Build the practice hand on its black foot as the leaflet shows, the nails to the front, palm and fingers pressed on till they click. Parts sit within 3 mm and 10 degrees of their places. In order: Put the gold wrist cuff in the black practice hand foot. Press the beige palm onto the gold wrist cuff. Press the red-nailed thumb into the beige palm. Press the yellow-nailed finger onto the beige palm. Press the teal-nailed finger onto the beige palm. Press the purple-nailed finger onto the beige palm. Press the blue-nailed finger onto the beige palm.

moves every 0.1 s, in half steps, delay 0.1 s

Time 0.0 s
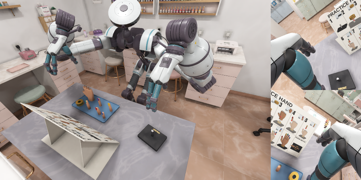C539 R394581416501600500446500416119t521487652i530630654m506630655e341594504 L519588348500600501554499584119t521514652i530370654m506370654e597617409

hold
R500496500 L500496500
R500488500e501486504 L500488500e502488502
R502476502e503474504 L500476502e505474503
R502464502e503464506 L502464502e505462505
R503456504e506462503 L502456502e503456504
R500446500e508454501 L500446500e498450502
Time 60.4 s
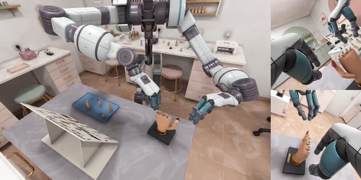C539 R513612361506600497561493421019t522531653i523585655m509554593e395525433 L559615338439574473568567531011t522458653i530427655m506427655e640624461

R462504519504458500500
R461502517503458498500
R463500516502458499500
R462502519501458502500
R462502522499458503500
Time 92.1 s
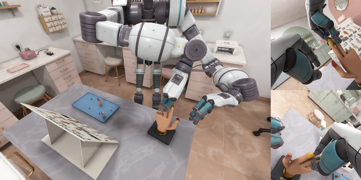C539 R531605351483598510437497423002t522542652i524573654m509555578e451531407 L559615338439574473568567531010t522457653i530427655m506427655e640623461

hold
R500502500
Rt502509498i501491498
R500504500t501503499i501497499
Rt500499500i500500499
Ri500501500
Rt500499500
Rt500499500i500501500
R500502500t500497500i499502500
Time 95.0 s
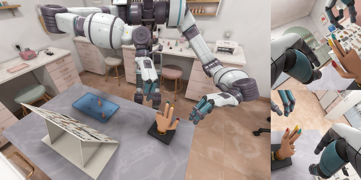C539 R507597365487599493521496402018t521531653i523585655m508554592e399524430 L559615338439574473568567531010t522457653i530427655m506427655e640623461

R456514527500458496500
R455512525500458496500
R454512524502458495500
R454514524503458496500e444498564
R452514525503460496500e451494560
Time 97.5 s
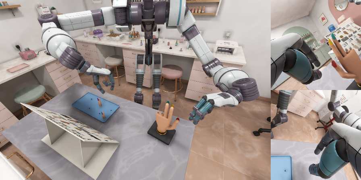C539 R451612397514598483590495544018t521531653i523585655m508554592e359538480 L559615338439574473568567531010t522457653i530427655m506427655e640623461

R457512522503458505500e505500488
R457512522507458508500
R458514523509460511500
R460512523510460513500
R460514523509460516500
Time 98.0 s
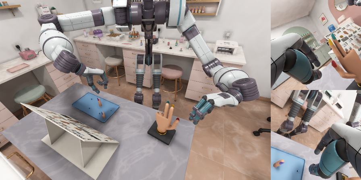C539 R441615403515598490568497573018t521531653i523585655m508554592e360539478 L559615338439574473568567531010t522457653i530427655m506427655e640623461

R462514522509460516500e512492473
R463522521509462516500e515494469
R470530517507464517500
R479538512504470516500
R490538506502476512500
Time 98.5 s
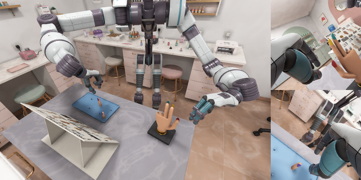C539 R431621410505600499538499592018t521531653i523585655m508554592e364539471 L559615338439574473568567531010t522457653i530427655m506427655e640623461

R495528503502486508500
R498514501
hold
hold
hold
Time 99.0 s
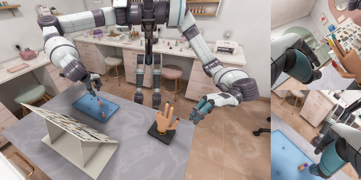C539 R429626410501600500530500595018t521531653i523585655m508554592e365540469 L559615338439574473568567531010t522457653i530427655m506427655e640623461

R500522500500506500500
R500546500500512500500e500514500
R497572502500514500500e502524499
R497578499500512500500e504526495
R498570501e506526494
R500554500e504520495
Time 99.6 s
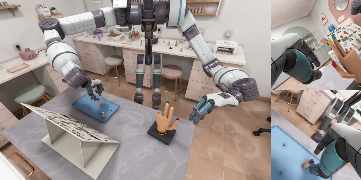C539 R429638410500600501538499592018t521531653i523585655m508554592e365544468 L559615338439574473568567531010t522457653i530427655m506427655e640623461

R500528500497500499500
hold
hold
hold
hold
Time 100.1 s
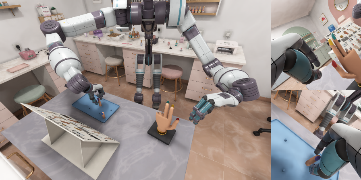C539 R429645410501600500539500592018t521531653i523585655m508554592e366547467 L559615338439574473568567531010t522457653i530427655m506427655e640623461

R503506501t500504500i500497500
R504512503t500508500i500493500
R504510503t500511500i501491500
Rt500505500i501489500
Rt500505500i500495500
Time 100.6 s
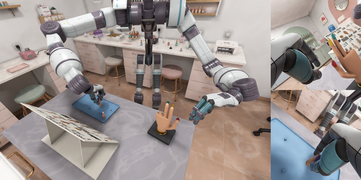C539 R429647410501600500539500592006t521540654i523577655m508554593e366548467 L559615338439574473568567531010t522457653i530427655m506427655e640623461

Rt500501500i500499500
Rt501505498i501497498m500500499
Rt501509497i501493497m500500496
Rt501511497i501490497
R500498500m500500496
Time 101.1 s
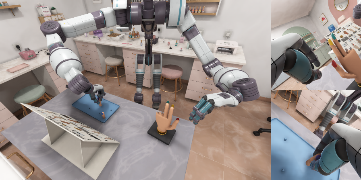C539 R430646410501600500539500592002t521542653i524574654m508554590e366548467 L559615338439574473568567531010t522457653i530427655m506427655e640623461

R500484500m500500496
R500470500t502509497m500500496
R500462500m500500496
R501466502
R502480499m500500496
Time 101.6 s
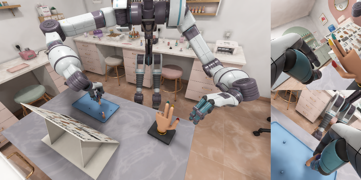C539 R429641411501600500539500592002t521542653i524574655m509555584e366546468 L559615338439574473568567531010t522457653i530427655m506427655e640623461

hold
R500500500m500500497
Rm500501497
hold
R503492498499504498500
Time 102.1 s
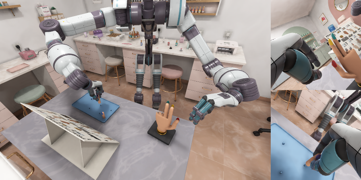C539 R430639410501600500539500592002t521542653i524574655m509555579e365545469 L559615338439574473568567531010t522457653i530427655m506427655e640623461

R509476492500510496500e496486505
R520466487498520492500
R529470482497528490500
R535478480496536489500
R538482478495538487500
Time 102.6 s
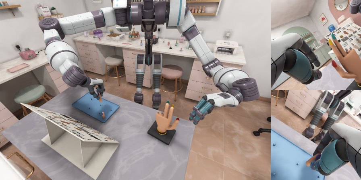C539 R434633408505600498553499585002t521542653i524574655m509556578e364544470 L559615338439574473568567531010t522457653i530427655m506427655e640623461

R538484478493540488500
R538484478494540490500e489494522
R538484478495542491500
R540482477496540493500
R541484479498540497500
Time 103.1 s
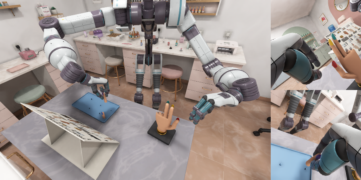C539 R444629402511599491579497562002t521542653i524574655m509556578e362543474 L559615338439574473568567531010t522457653i530427655m506427655e640623461

R540482477499542498500
R540482477502542499500
R540482477503542501500e501490497
R540482477505540502500e504486491
R539482476507540501500e507486484
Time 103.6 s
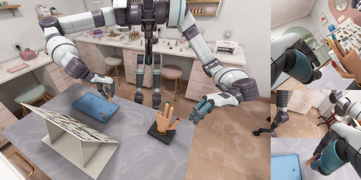C539 R454625396507599490595497531002t521542653i524574655m509556578e362543475 L559615338439574473568567531010t522457653i530427655m506427655e640623461

R539484476510540501500e508488482
R539486476512540500500e509488479
R539482476512538500500e511484478
R539484476511538499500e512484477
R541482475506540499500
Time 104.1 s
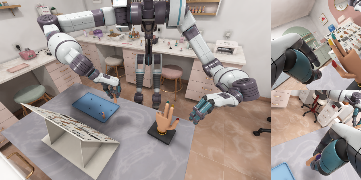C539 R463621391503600499600497497002t521542653i524574655m509556578e364539470 L559615338439574473568567531010t522457653i530427655m506427655e640623461

R542482476504542500500
R542480477502542499500
R544480476501540497500e512470480
R544480476499540498500
R544480476497540499500
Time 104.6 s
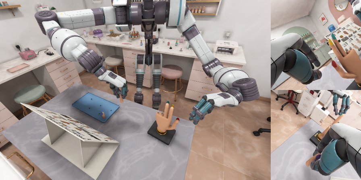C539 R474616385504600502592497462002t521542653i524574655m509556578e367533465 L559615338439574473568567531010t522457653i530427655m506427655e640623461

R545480475497540499500
R545480477497540499500
R544480476497542499500e524474468
R542482477498542501500
R544482476498540501500
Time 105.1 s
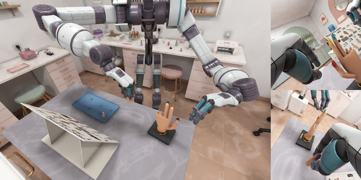C539 R485611378504600500573497432002t521542653i524574655m509556578e372525458 L559615338439574473568567531010t522457653i530427655m506427655e640623461

R542482476498540501500
R542482476496542500500
R540482477496542500500e536506457
R540484477497542502500e542502451
R542480477497540502500e547498449
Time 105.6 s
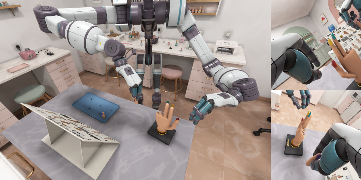C539 R495607373504600498545496411002t521543653i524574655m509556578e379526448 L559615338439574473568567531010t522457653i530427655m506427655e640623461

R542484476498542501500e552502446
R540484477498542501500t503509498e558500444
R540484477497542504500e560496443
R538484478497540504500e569494443
R540484477499540503500e570494445
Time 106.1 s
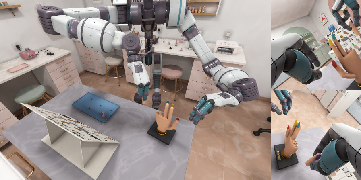C539 R505603367502600496510496401003t522542653i524574655m509556578e392526435 L559615338439575473568567531010t522457653i530427655m506427655e640623461

R541482475498542501500e571492446
R542484476498542501500e580492446
R542484476497542504500
R544480476497540504500
R544484476499540503500
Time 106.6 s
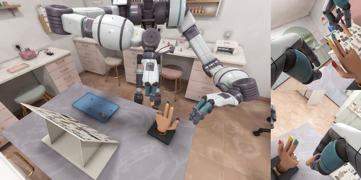C539 R515598361500600494475495403003t522542653i524574655m509556578e410524422 L559615338439574473568567531010t522457653i530427655m506427655e640623461

R540492477499538503500e583500460
R537500479499534503500e577504466
R530514483499528503500e565508473
R519530489499518503500e545518482
R510532494498510501500e526518490
